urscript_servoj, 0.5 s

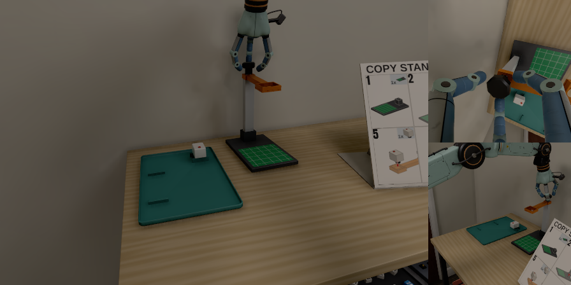R joints 7 56 34 1 65 -169, 756 -89 259, 32 -3 -95, -90 31 -31, 48, tips 0 -32 147, 28 16 147, -28 16 147. Torso joints 305. Base. Camera -3 222 355, 89 -23 -39, -26 -96 -4
servoj([0.1212, 0.9791, 0.6003, 0.0227, 1.1382, -2.9440])
rq_move(169)
set_thumb([0.000, -0.032, 0.147])
set_index([0.028, 0.016, 0.147])
set_middle([-0.028, 0.016, 0.147])
set_torso([0.305])
set_base([0.000, 0.000, 0.0000])

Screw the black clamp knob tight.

servoj([0.1206, 0.9768, 0.6094, 0.0223, 1.1298, -2.8137])
rq_move(219)
set_thumb([0.000, -0.013, 0.141])
set_index([0.004, 0.002, 0.138])
set_middle([-0.005, 0.003, 0.138])
